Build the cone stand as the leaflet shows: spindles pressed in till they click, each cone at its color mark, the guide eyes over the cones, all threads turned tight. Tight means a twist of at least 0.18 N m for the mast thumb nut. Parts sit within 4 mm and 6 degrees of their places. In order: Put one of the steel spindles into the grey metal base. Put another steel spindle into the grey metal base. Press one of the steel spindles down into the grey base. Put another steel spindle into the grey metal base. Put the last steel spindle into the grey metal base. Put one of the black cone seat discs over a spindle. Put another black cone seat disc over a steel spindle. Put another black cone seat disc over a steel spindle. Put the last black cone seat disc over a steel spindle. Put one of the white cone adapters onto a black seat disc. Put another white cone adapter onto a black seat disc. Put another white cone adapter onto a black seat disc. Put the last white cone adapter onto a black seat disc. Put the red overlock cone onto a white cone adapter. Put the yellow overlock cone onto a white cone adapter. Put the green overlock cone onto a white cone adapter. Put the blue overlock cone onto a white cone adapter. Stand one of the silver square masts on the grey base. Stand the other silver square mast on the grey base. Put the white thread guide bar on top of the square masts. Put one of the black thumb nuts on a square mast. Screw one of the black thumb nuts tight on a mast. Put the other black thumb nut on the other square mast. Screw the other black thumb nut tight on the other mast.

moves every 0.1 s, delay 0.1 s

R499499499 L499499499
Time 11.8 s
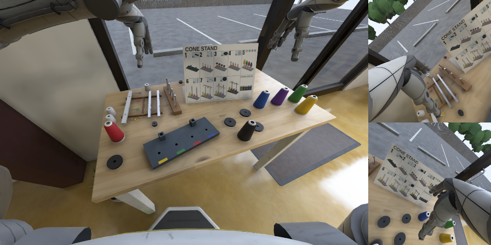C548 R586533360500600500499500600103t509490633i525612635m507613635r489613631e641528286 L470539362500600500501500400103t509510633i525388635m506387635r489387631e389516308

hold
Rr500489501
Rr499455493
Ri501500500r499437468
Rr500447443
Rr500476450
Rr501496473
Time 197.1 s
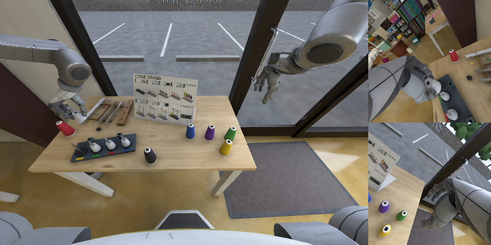C548 R577566345501600500516500599060t512512634i526589636m507589635r489543571e644507268 L386593345499600499596501527028t515472634i526428635m507427636r489453560e373503285

L462528477501508500500
L462528477501508500500
L468529479500508501500
L476531483500507501500e488518487
L485529490501505500500
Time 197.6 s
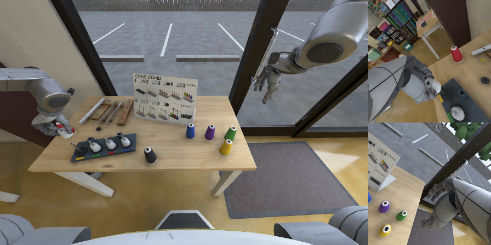C548 R577565345501600500516499599060t512512634i526589636m507589635r489543571e644507268 L365611332499600499600501510028t515472634i526428635m507427636r489453560e361512270

L493525496501504500500
L499517498
L501510499
L501505499
hold
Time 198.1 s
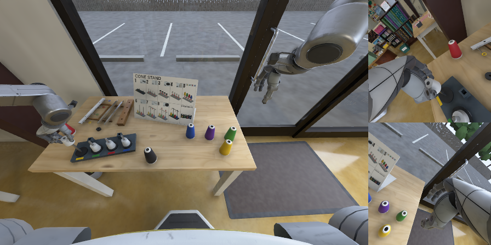C548 R577566345501600500516500599060t512512634i526589636m507589635r489543571e644507268 L361621331499600500600501505028t515472634i526428635m507427636r489453560e359518270

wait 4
L501499499
hold
hold
hold
L501499499
L501500498
L501500498
L501501499
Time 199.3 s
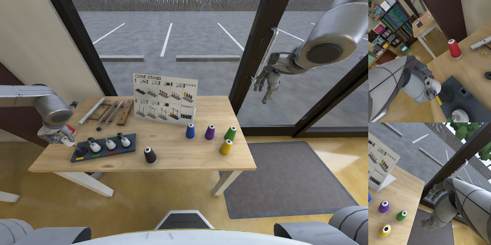C548 R577566345501600500516500599060t512512634i526589636m507589635r489543571e644507268 L362622330499600500600501505028t515472634i526428635m507427636r489453560e359518270

L501503499
L500505499
L500506499
L501508499
L501511499
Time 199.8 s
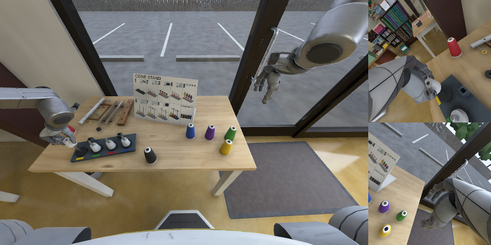C548 R577566345501600500516500599060t512512634i526589636m507589635r489543571e644507268 L362625330499600500600501505028t515472634i526428635m507427636r489453560e360519272

L500515499
L500518499
L501520499
L501520499
L500518499
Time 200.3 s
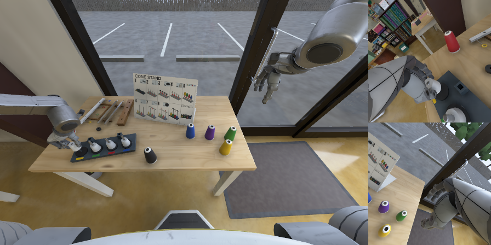C548 R577566345501600500516500599060t512512634i526589636m507589635r489543571e644507268 L362634331499600500600501505028t515472634i526428635m507427636r489453560e361523277

L500515499
L500512499
L501508498e505503510
L501504499e503501506
L501501499e502502504
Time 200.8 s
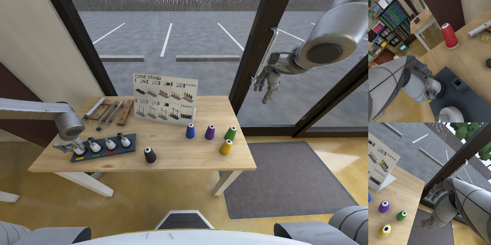C548 R577566345501600500516499599060t512512634i526589636m507589635r489543571e644507268 L362642330499600500600501505028t515472634i526428635m507427636r489453560e362527281

hold
L500500499
hold
hold
hold
Lt500496499i500501500m500503499
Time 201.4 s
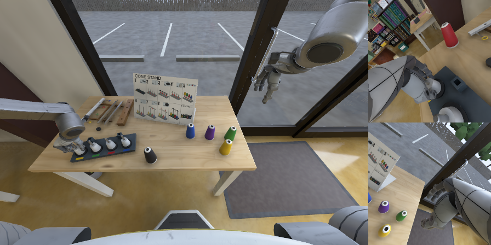C548 R577565345501600500516500599060t512512634i526589636m507589635r489543571e644507268 L362643330499600500600501505029t515472634i526428635m507427636r489453560e363527282

Lt500501500i500501500m500501500
Li500499500m500499500
Lm500499500
Lt500501500i500498500m500499500
Li500498500m500498500
Lt499505500i500495500m500495500r500500501
Lt499508500i500492500m500491500r500502505
Li500492500r500503507
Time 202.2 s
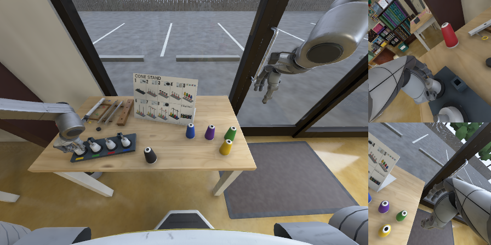C548 R577565345501600500516500599060t512512634i526589636m507589635r489543571e644507268 L362643330499600500600501505033t514474634i526425635m507425636r489453560e362527282

Lr500503507
Li499498500r500501506
hold
hold
Lr500500501
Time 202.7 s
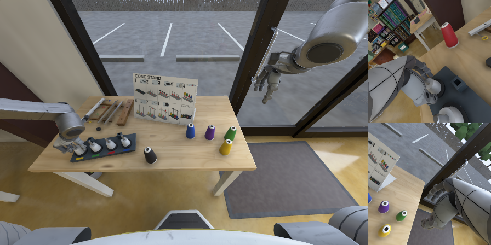C548 R577565345501600500516500599060t512512634i526589636m507589635r489543571e644507268 L362643330499600500600501505049t513482634i525417635m507416636r489456571e363527282

L501492499
L501479499
L500466499500501500500
L500455499500503500500
L495454505500506500500
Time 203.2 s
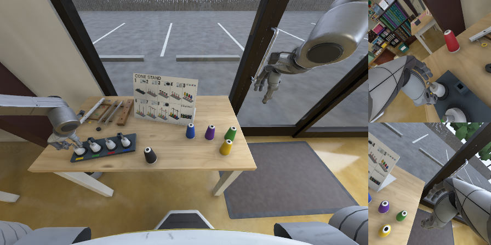C548 R577566345501600500516500599060t512512634i526589636m507589635r489543571e644507268 L362632330499600500600501504049t513482634i525417635m507416636r489457571e361523277

L484460514500510500500
L473472523499512500500
L467485530500512500500
L463492533500512500500e502500506
L462494533501513501500e503502511
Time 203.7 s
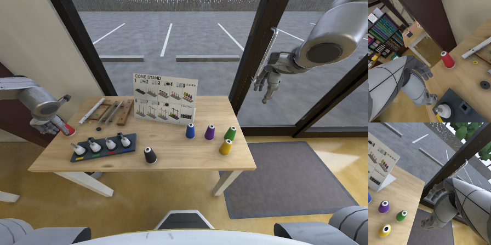C548 R577565345501600500516500599060t512512634i526589636m507589635r489543571e644507268 L349617342500600499599500485049t513482634i525417635m507416636r489457571e358517267

L463494533501513501500
L463495532501512501500
L462496533502512500500
L462499533502513500500
L468506528502512501500
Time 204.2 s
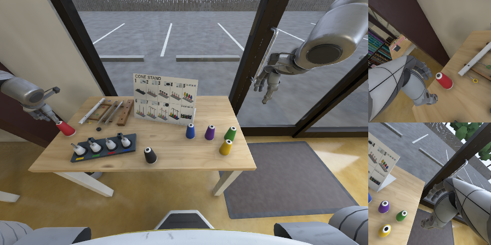C548 R577566345501600500516499599060t512512634i526589636m507589635r489543571e644507268 L329615361500600499593499462049t513482634i525417635m507416636r489457571e360521274

L478515519502509501500
L488518510502506501500
L496515503502504501500
L501510500
hold
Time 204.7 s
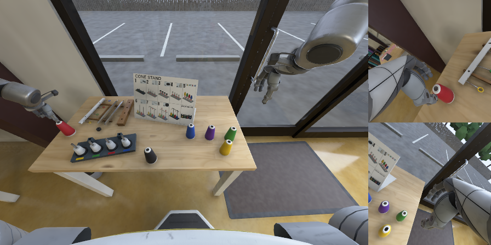C548 R577566345501600500516500599060t512512634i526589636m507589635r489543571e644507268 L320622368500600500587500450049t513482634i525417635m507416636r489457571e361530280

hold
hold
L501504498
L500510498
L500514498
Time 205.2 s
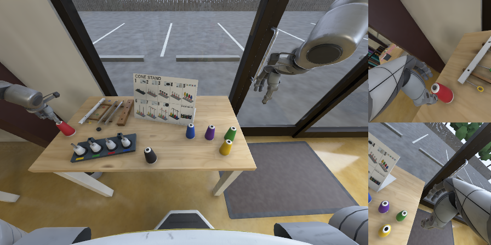C548 R577566345501600500516500599060t512512634i526589636m507589635r489543571e644507268 L320625368499600500587501450049t513482634i525417635m507416636r489457571e361531281

L501516499
L501517499
L501517499
L501513499
L501509498
